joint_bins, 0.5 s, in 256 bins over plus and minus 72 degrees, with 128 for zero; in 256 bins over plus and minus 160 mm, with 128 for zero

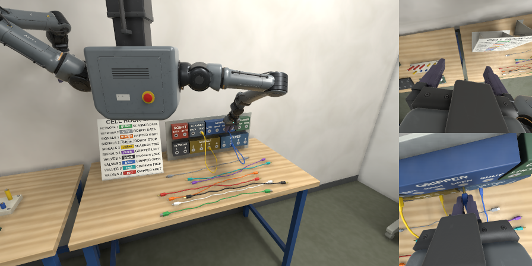R joints 8 86 -35 112 -34 -12 83, 450 -429 211, 49 18 -85, 34 -94 0, 13. L joints 38 137 -11 135 -77 47 123, 242 438 572, 10 -1 -99, 2 -100 2, 94. Torso joints 589. Base. Camera -850 -263 714, 93 2 -38, 2 -100 0

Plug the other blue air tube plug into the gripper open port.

131 123 129 126 123 127 126 0 128 128 128 128 128 128 128 255 128 128 128 128
